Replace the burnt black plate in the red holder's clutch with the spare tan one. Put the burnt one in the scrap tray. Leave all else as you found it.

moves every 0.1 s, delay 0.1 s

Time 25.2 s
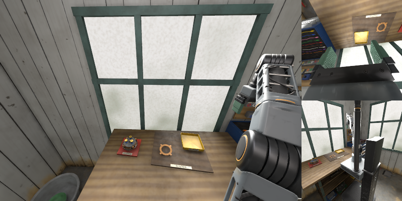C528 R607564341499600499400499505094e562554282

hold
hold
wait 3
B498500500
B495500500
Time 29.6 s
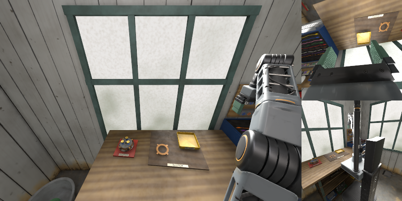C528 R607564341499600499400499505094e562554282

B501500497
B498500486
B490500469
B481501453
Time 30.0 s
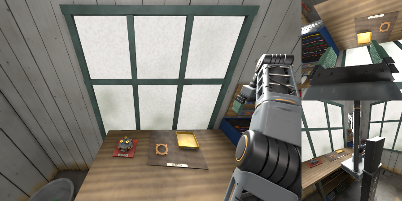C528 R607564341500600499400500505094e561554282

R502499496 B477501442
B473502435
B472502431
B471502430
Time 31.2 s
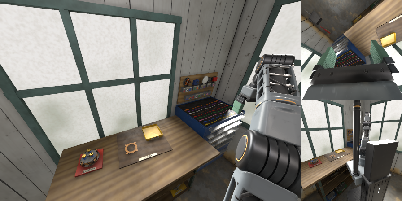C528 R607564341499600499400499505094e562554282

hold
hold
hold
B501500500
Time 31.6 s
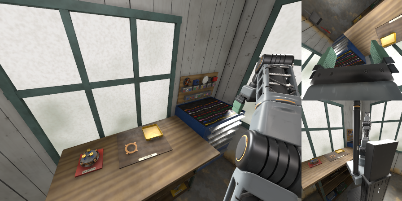C528 R607564341499600499400499505094e562554282

B509500501
B520500501
B525500499
B518500498
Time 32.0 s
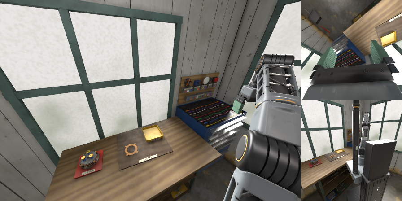C528 R607564341499600500400499505094e562554280

B509500502
B509500515
B518500532
R499501505 B528501549
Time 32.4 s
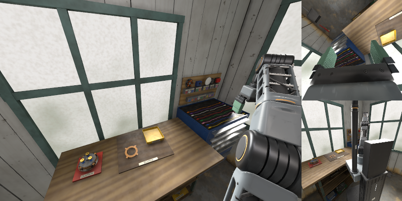C527 R607563341499600500400499505094e562554282

R498501504 B536502560
B541502568
B543503571
B544503573
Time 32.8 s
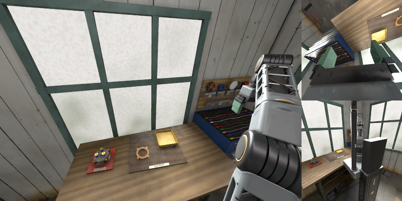C528 R606564341499600499400499505094e562554282

B543503571
B539502563
B533502554
B525501541
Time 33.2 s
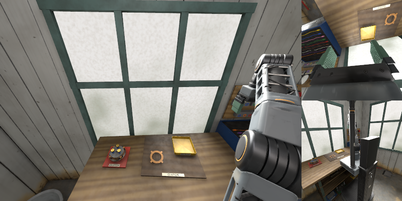C528 R606564341499600499400499505094e562554279

B516501527
R501500498 B507500511
R502499497
hold
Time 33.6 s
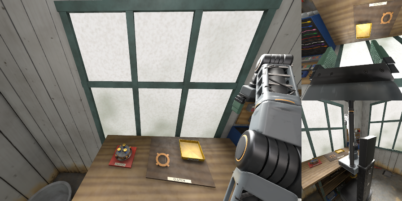C528 R606564341500600499400500505094e562554282

hold
hold
hold
hold
R493504502500503500460 B500500500
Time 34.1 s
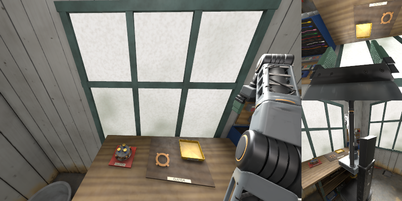C528 R607564341499600499400499505094e562554282

R484509504500506500460
R470515508500511499460
R459522512500517500500
R450527514500520500500
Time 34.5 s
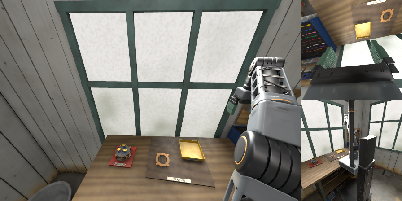C528 R598569344500600499401500517089e554550277

R446529515501522501460
R445530515501522501460
R444530516500523501465
R444531516500523501500
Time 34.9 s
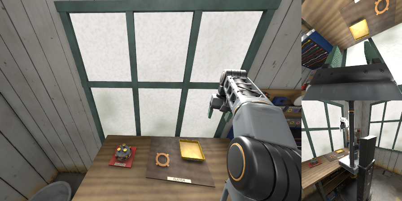C528 R578579349500600500410500543058e548548273

R444531516501523501500
R444530516501522500500
R444530516500522500500
R444531516500523501500
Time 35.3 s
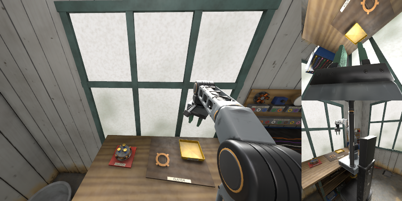C528 R555592356500600500429500570032e543548272

R444531516501523501500
R444531516501523501500
R444531517500523501500
R444531517500522501500
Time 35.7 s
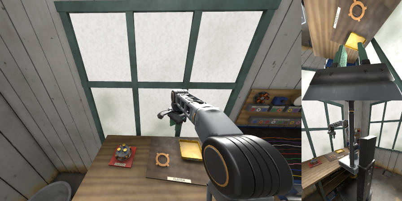C528 R532605362500600500455500589032e538549278

R444531517500522501500
R444531516501523501500
R444531517501523501500
R443531517500523501500
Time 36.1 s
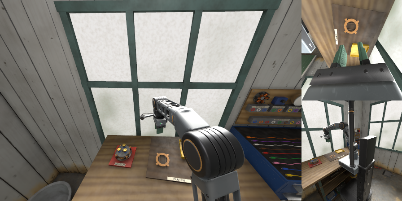C528 R506620370500600500490500600032e528556291

R444531517500523501500
R444531517500523501500
R444531516501523500500
R443532517501523500500
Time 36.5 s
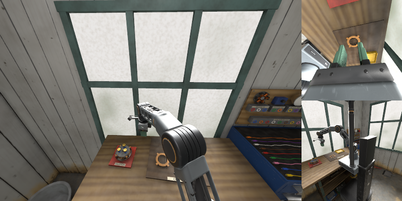C528 R485631376500600500519500598032e519564300

R444532517500522501500
R447530516500521501500
R451528515500520501500
R460525512501517501500
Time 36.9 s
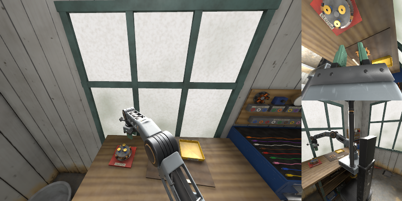C528 R460645383501600500552500585032e502589312

R469523510501513501500
R477525507502509502500
R483531506504507503500
R489528504504505503500
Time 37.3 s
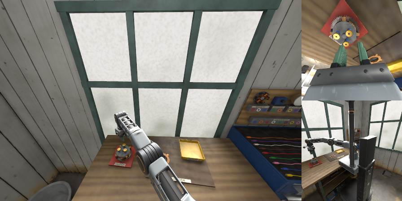C528 R448654386500600501566500576032e497605316

R495521502
R499512501
hold
hold
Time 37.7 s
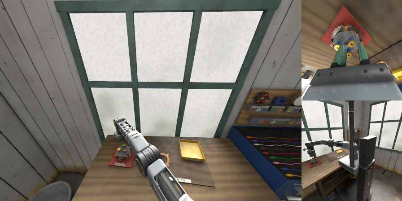C528 R445664387497600504569499572032e496608316

hold
hold
R500504500
R501508498499500499500
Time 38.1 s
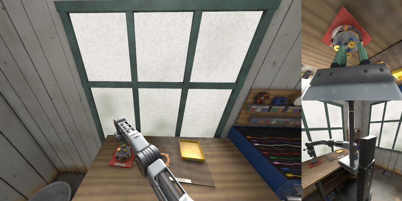C528 R445664387497600504569499573032e496608316

R502512497498500499500
R502513497498500499500
R502513498
R501512498
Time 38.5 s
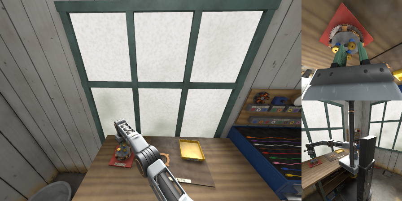C528 R446669386498600502569499573032e495610316

R500510499
R500508500
R500505500
hold
